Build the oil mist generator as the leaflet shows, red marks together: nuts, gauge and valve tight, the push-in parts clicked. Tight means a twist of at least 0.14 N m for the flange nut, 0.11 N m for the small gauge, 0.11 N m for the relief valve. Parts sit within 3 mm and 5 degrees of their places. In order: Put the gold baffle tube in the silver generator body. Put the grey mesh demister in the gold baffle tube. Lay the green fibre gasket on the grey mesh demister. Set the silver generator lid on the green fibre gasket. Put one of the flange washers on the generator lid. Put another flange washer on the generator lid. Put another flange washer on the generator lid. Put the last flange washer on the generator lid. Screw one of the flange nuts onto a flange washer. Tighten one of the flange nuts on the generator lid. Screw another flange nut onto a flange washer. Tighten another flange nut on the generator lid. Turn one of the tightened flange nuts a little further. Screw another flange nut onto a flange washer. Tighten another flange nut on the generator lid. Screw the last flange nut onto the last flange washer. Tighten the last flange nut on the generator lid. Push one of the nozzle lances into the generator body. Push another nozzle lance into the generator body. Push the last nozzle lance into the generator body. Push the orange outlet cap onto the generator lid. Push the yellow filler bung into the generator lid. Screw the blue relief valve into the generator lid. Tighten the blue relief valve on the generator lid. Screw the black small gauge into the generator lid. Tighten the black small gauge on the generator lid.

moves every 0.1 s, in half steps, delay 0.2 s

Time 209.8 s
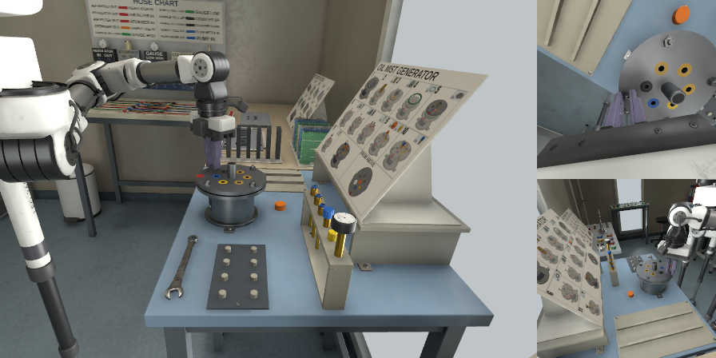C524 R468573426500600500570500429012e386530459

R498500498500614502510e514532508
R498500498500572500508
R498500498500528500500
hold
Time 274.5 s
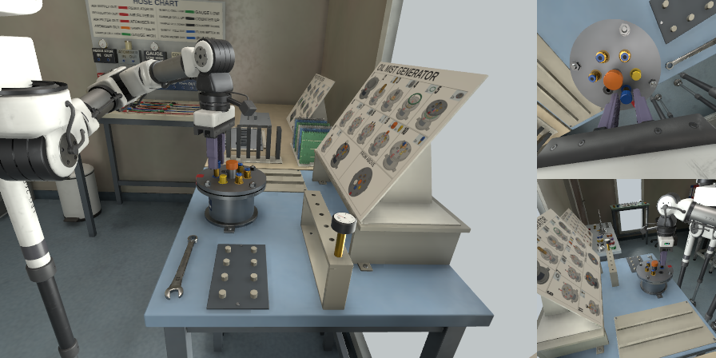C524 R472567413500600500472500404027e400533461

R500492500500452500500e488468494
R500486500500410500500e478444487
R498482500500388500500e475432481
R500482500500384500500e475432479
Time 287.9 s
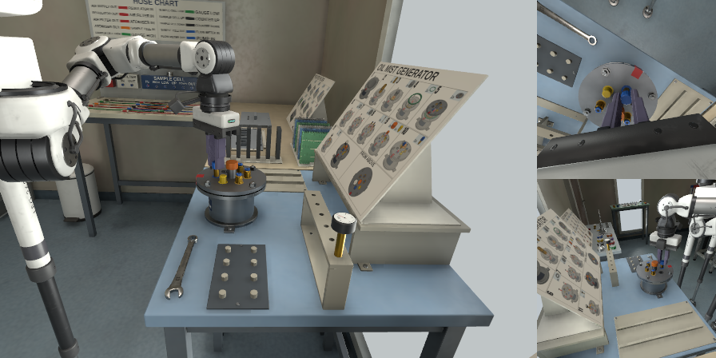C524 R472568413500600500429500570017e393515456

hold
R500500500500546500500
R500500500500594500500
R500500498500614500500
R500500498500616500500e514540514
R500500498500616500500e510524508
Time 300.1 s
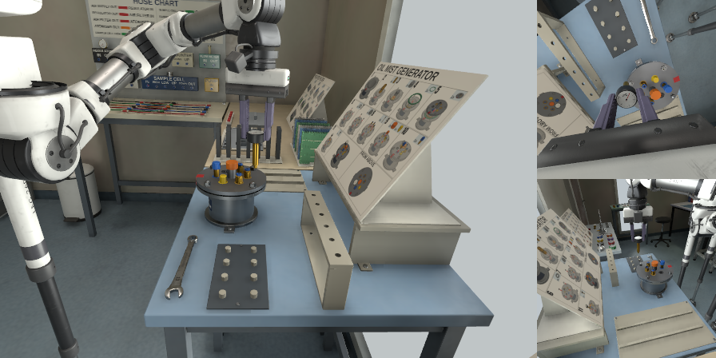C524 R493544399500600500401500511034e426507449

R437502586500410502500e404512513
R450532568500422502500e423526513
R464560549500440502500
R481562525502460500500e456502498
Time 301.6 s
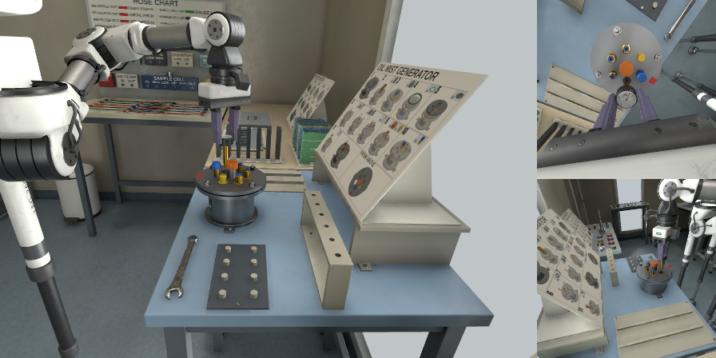C524 R476555422500600500430500429034e394510454

R498516500
R500510500
R500504500
hold
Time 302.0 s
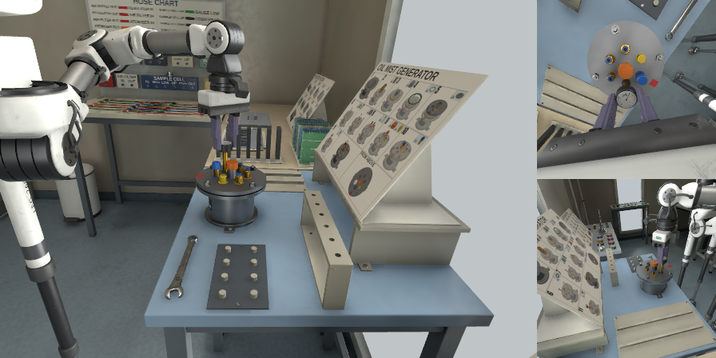C524 R476559422500600500430500429034e393512454

hold
R500500500500546500500
R500500500500590500500
R500500500500610500500
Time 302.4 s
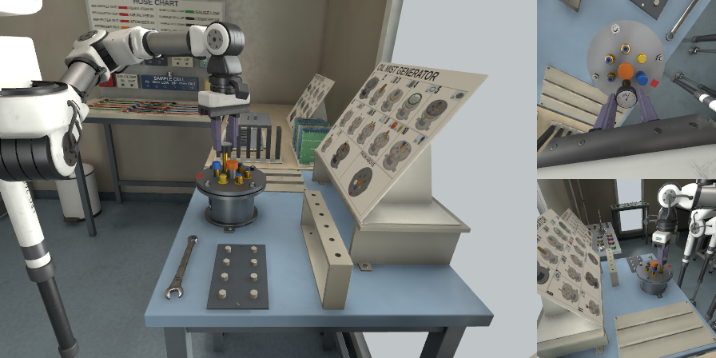C524 R476559422500600500428500431034e393512454

R500500500500612500500e514532512
R502500500500612500500e508516506
R502500500500606500500e502500500
R502500500500582500500
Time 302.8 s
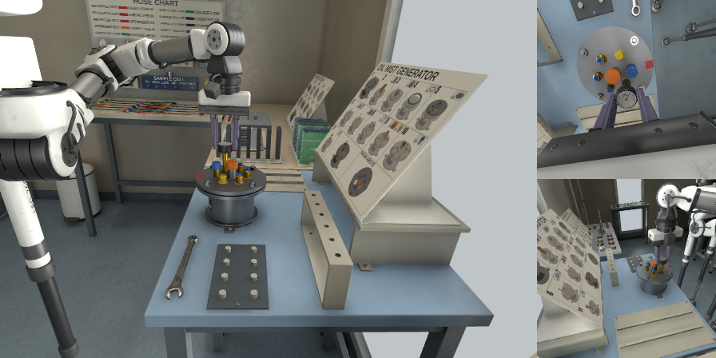C524 R476559422500600500400500503034e396520458

R502500500500554500500
R502500500500540500500e502496498
R502500500500536500500e492480494
R502500500500536500500
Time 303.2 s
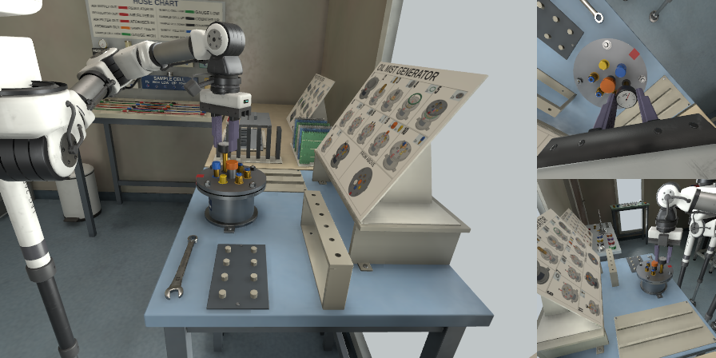C524 R476559422500600500415500553034e397522458

R502500500500542500500
R502500498500568500500e502500500
R502500498500594500500e502496498
R502500498500608500500e502496498
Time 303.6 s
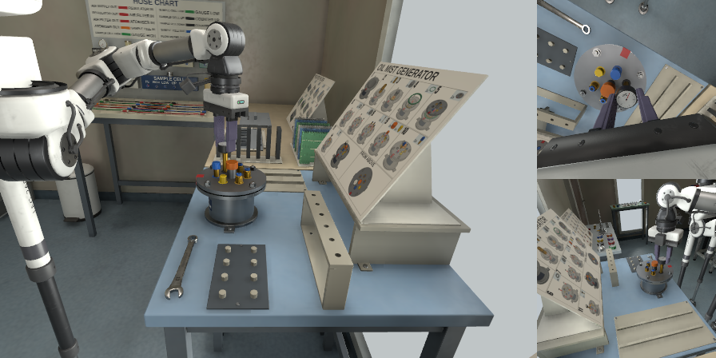C524 R476559422500600500436500576034e397521458

R502500498500612500500e504510504
R502500498500612500500e504506502
R502500498500612500500e500500500
R502500498500612500500e502502500
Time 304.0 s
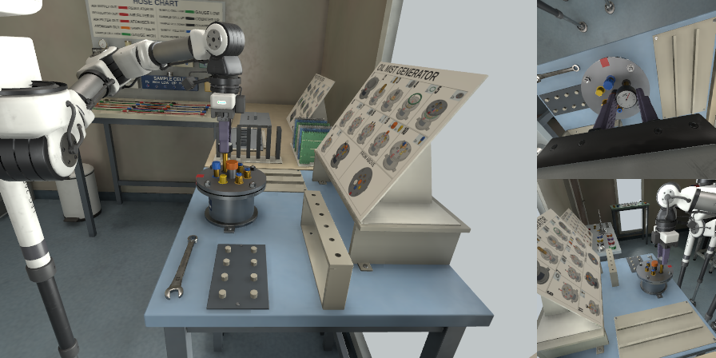C524 R476559422500600500508500600034e397521458

R502500496500606500500e498494498
R502500496500582500500e498492498
R502500496500554500500
R502500496500540500500
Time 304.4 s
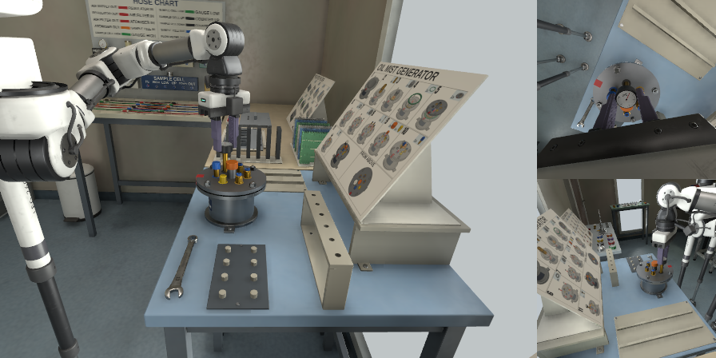C524 R476559422500600500575500566034e397521458

R500500496500538500500e500500500
R500500496500538500500e494482494
R500500496500542500500
R500500496500566500500e502502500
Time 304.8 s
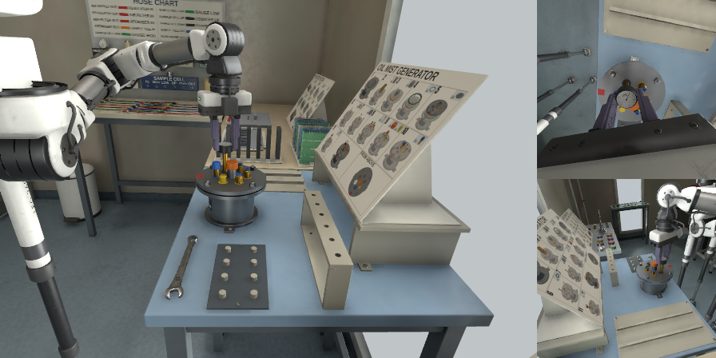C524 R476559422500600500592500540034e397522458

R500500496500594500500e504508502
R500500496500608500500e500498500
R500500496500612500500e502500500
R500498496500612500500e500498500
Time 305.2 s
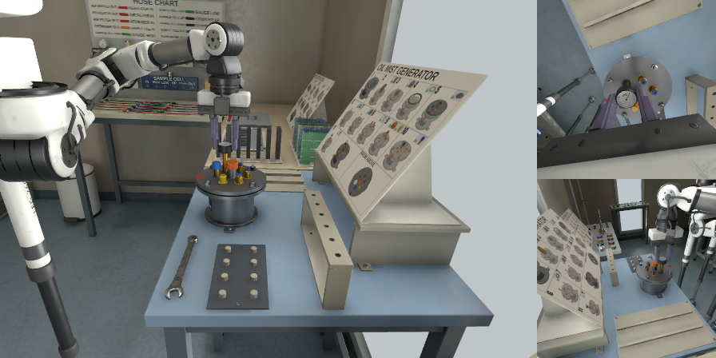C524 R476559422500600500599500487034e397522458

R500498498500612500500e500498498
R498498498500612500500e502502500
R498498498500612500500e500496498
R500498498500612500500e506508502
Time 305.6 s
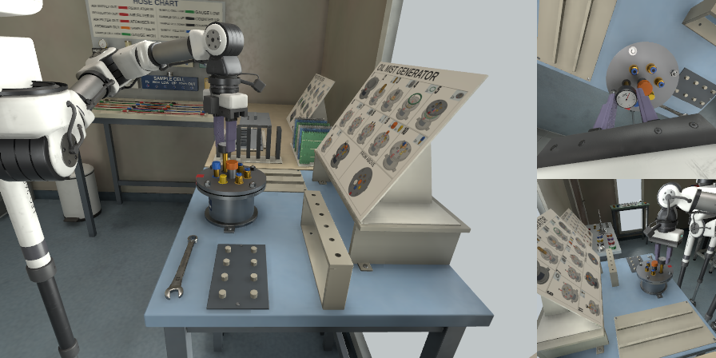C524 R476560422501600500559500420034e397522458

R500500498500604500510
R500500498500568500508
hold
R498498498500504500500
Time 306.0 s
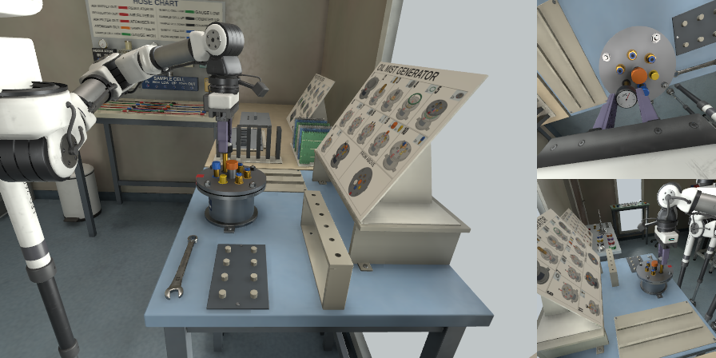C524 R476560422500600500488500401034e398525459

hold
R500500500
R500502500500492500500
R502500500500454500500e490474494
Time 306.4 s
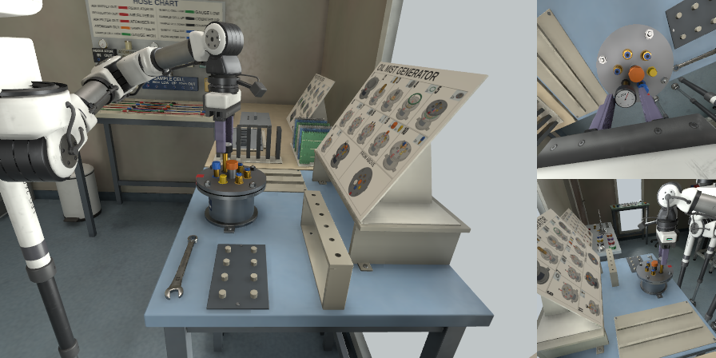C524 R475559421500600500483500402042e399526460

R502500500500414500500
R500498500500392500500e479442479
R500500500500388500500
R500500502500388500500
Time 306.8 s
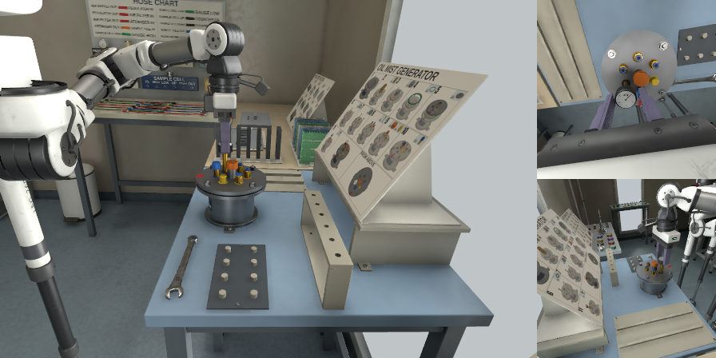C524 R476560421500600500524500403042e397522458

R500500502500388500500e490476490
R500500500500388500500e500504502
R502500500500388498500e500504502
R500500500500388500500e498498500
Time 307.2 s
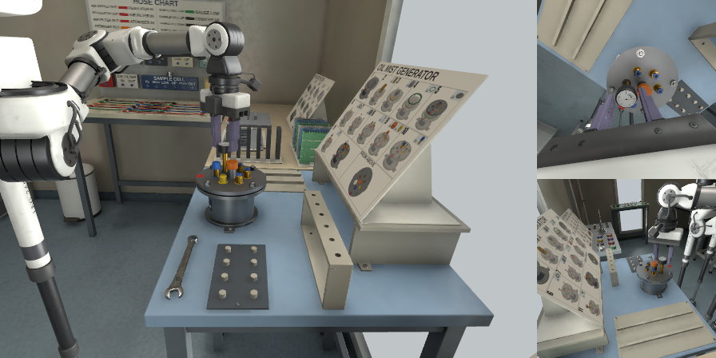C524 R476559421500600500587500451042e393512454

R500498500500386500500e500498500
R500500500500386500500e502500500
R500500500500388500500e500502502
R500500500500388500500e500504502
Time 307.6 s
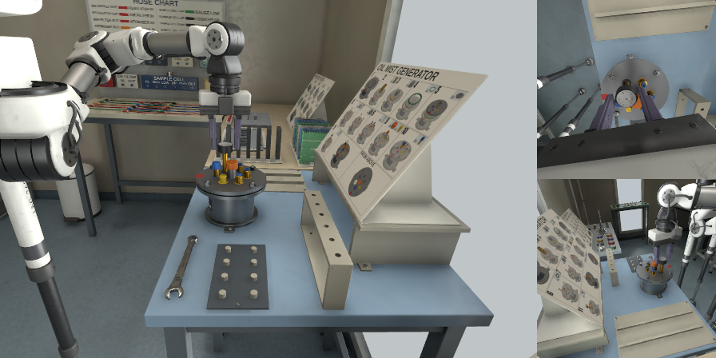C524 R476559421500600500595500530042e394512454

R500500500500388498500e496496498
R500500500500388500500e498498500
R500500500500388500500e500506504
R500502500500386500500e500500500
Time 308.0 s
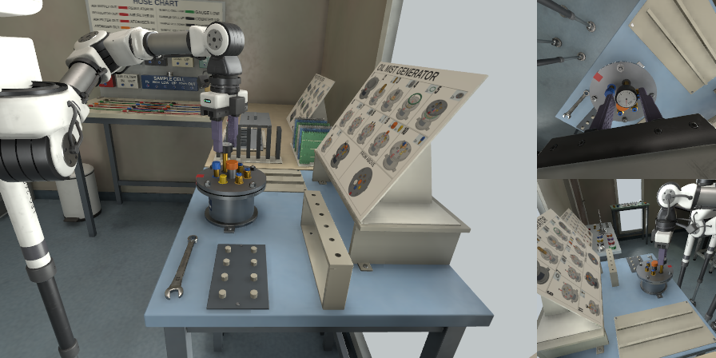C524 R476559421500600501543499590042e394512454

R500500500500386500500e500500500
R500498500500388500500e498494498
R500500500500388500500e498496498
R500500500500388500500e502506502
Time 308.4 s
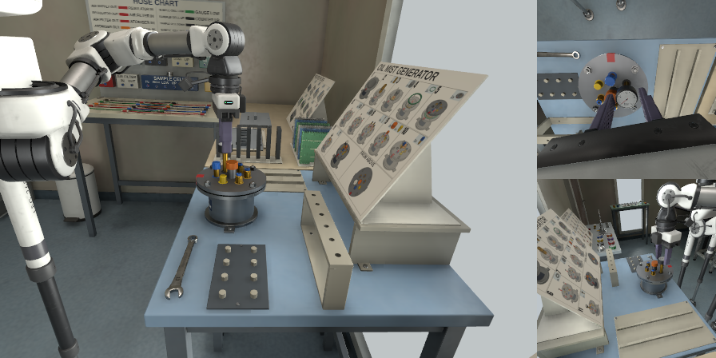C524 R476559421500600500464500593042e394512454

R500500500500388500500e500504502
R500500500500388500500e500500500
R500500500500386500500e500500500
R500500498500386500500e500500500
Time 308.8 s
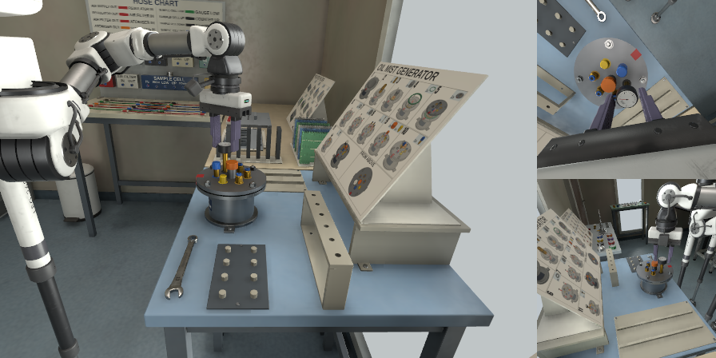C524 R476559422500600500407500538042e394513455

R500500500500388500500e500500500
R500500500500388500500e500502500
R500500500500394500460e498498498
R500500500500432500460
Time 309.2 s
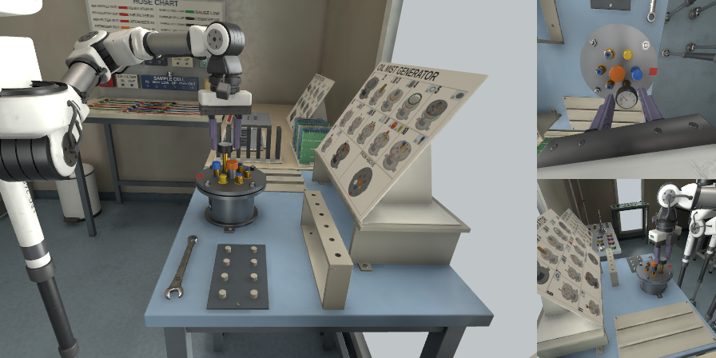C524 R476559421500600500409500458042e394512454

R500500500500474500460
R500500500500496500462
hold
hold
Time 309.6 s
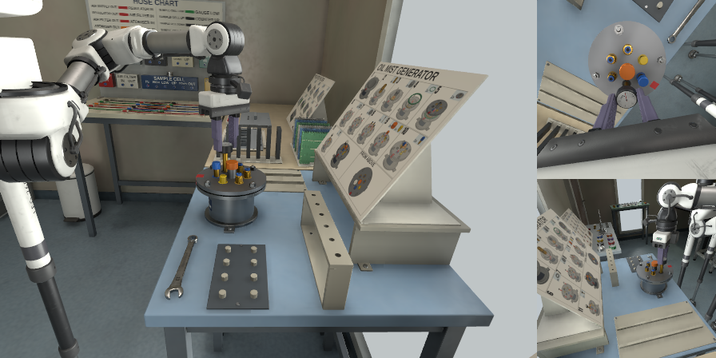C524 R476559421500600500434500425034e393511454

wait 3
R500500500500546500500
R500500500500592500500e519550523
R500500500500612500500
R500502500500612500500e516538515
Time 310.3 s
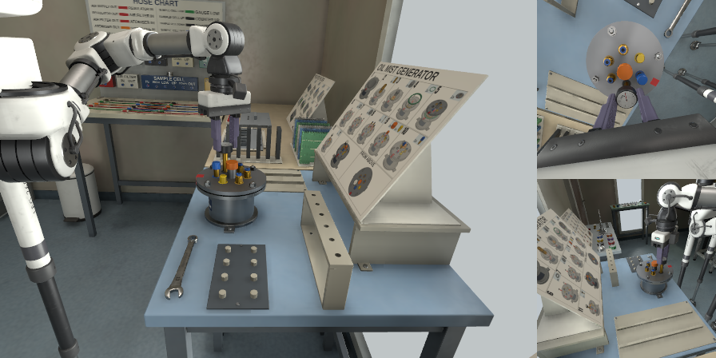C524 R476559421500600500419500442034e394513455

R500502500500612500500e510520506
R500502500500612500500e502502500
R500502500500612500500e502502500
R500502500500612500500e500500500
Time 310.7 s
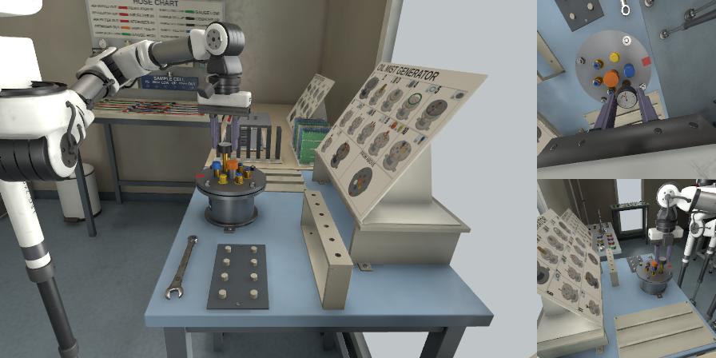C524 R476559421500600500402500519034e397521458

R502502500500614500500e500498500
R502502500500612500500e502504502
R502502500500612500500e500498500
R502502500500612500500e500500500
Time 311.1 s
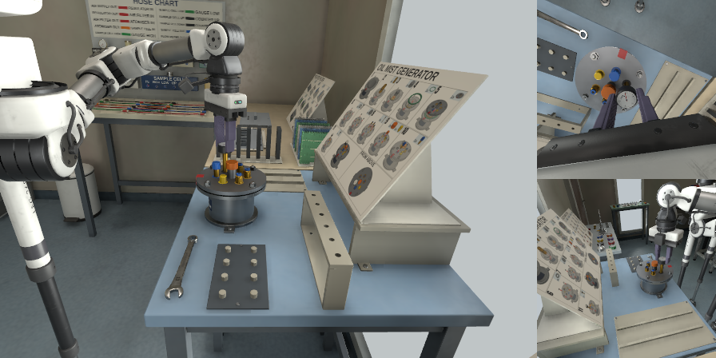C524 R476559422500600500447500585034e397521458

R502502498500614500500e500498500
R502502498500614500500e500500500
R502502498500612500500e502502500
R502502498500612500500e500496498
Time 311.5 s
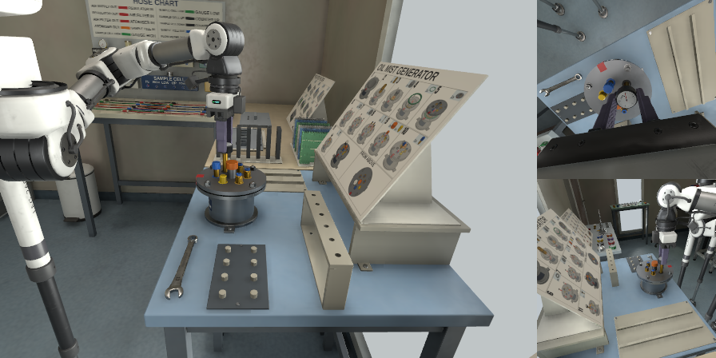C524 R475559422500600500525500597034e397521458

R502502498500614500500e502500500
R502502498500614500500e502500500
R502502496500614500500e500500500
R502502496500612500500e502504502
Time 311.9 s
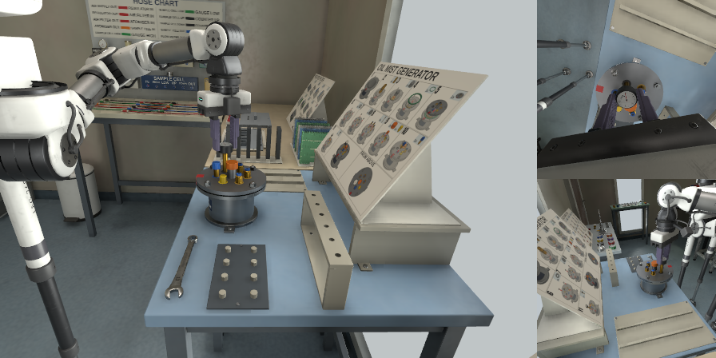C524 R476559422500600500588500548034e397521458

R502502496500612500500e500498500
R500502496500612500500e500504502
R500502496500614500500e500500500
R500502496500614500500e498494498
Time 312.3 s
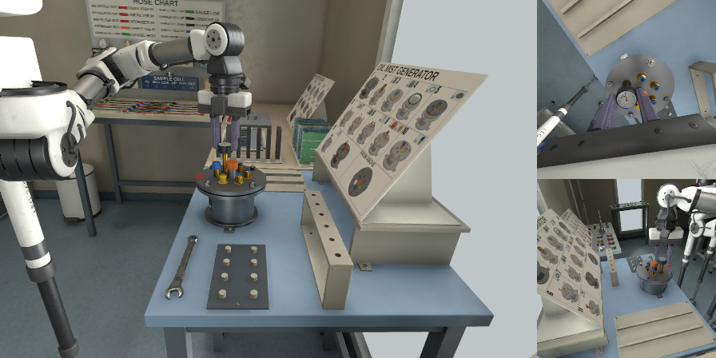C524 R476559422500600500595500469034e397522458

R500502496500614500500e502502500
R500502496500612500500e500500500
R500502498500612500500e506512504
R498502498500606500510
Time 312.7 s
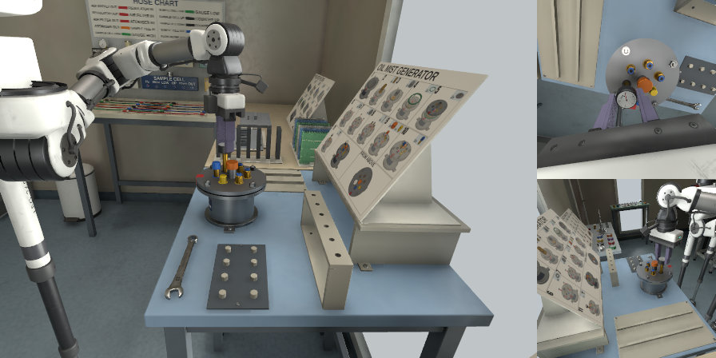C524 R476560422500600500542500409034e397522458

R498502498500568500508
R498502498500526500500
hold
R500502498
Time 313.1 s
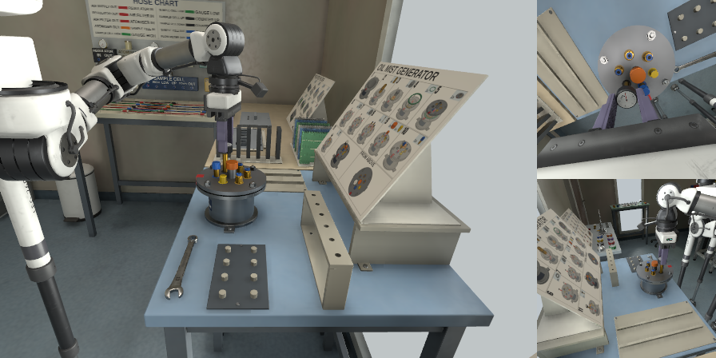C524 R476560422500600500483500401034e399526460

hold
R500500500500492500500
R500500500500454500500e490474492
R500500500500414500500
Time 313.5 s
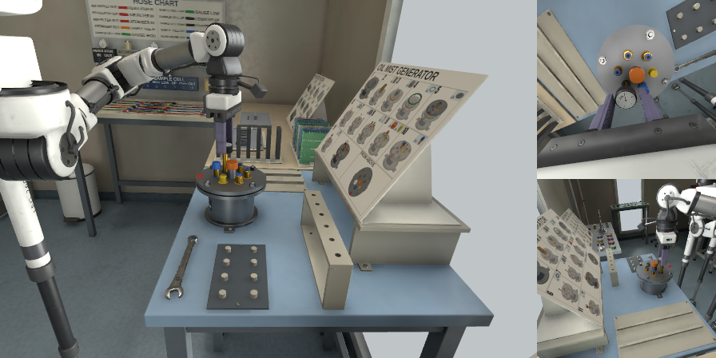C524 R476560421500600500483500401042e399527460

R500498500500392500500e477444481
R500498502500388500500
R500500502500388500500
R500500500498388500500e490478490
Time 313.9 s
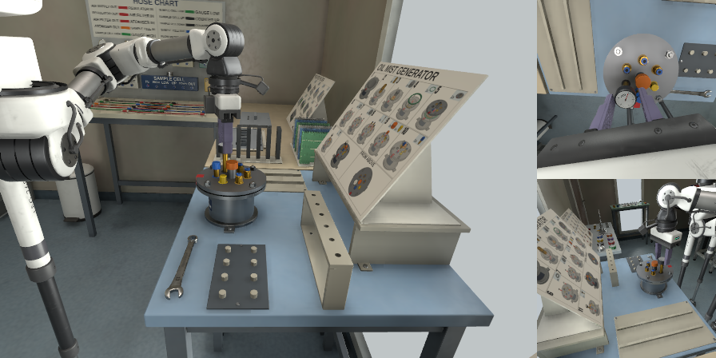C524 R476560421500600500543500410042e396519457

R500500500500388500500e500504502
R500500500500388500500e500504502
R500500500500386500500e500496498
R500500500500386500500e498498500
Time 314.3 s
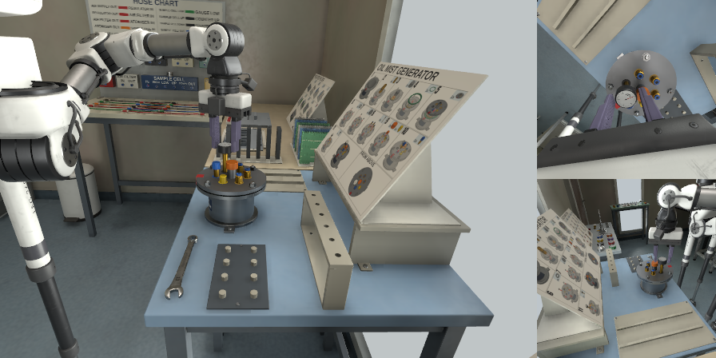C524 R476560421500600500595500469042e394513455

R500500500500388498500e500502500
R500500500500388500500e500504502
R500500500500388500500e502504502
R500500500500388500500e498494498
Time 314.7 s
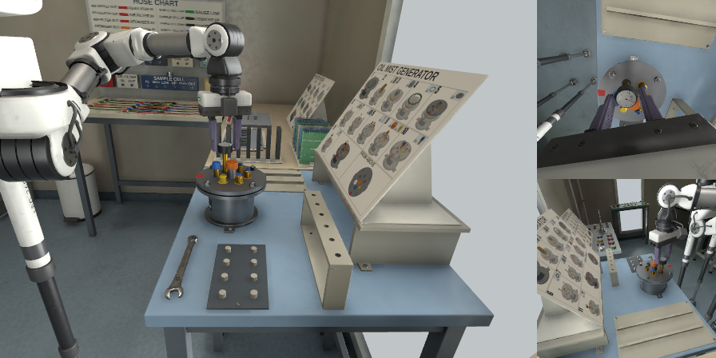C524 R476560421500600500587500549042e394513455

R500500500500388500500e500500500
R500500500500386500500e498496498
R500500500500386500500e498496498
R500500500500388500500e502506502
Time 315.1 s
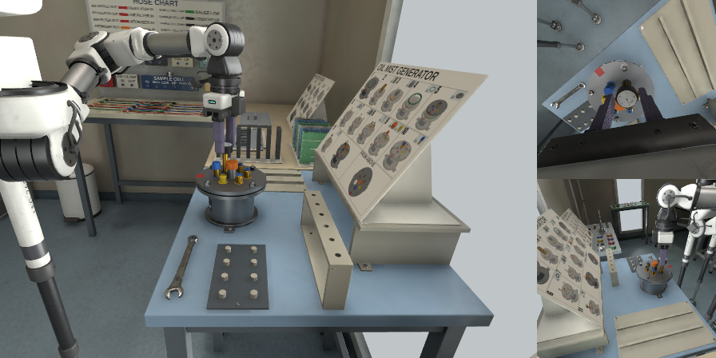C524 R476560421500600500524500597042e394513455

R500500500500388500500e500502502
R500500500500388500500e500498500
R500500500500388500500e500498500
R500502500500388500500e500502500
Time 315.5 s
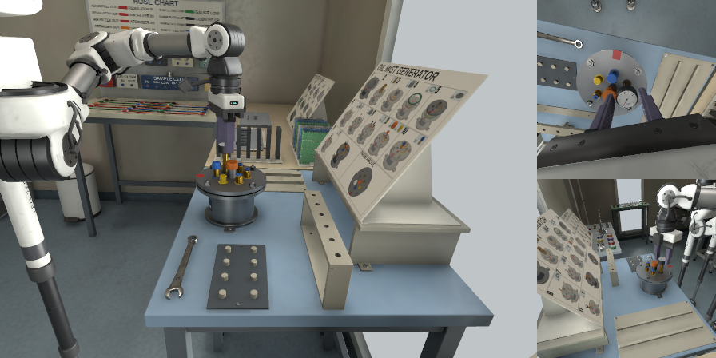C524 R476560422500600500445500584042e394513455

R500500500500386500500e500502500
R500500500500386500500e502506502
R500500500500388500500e498494498
R500500500500388500500e500496498
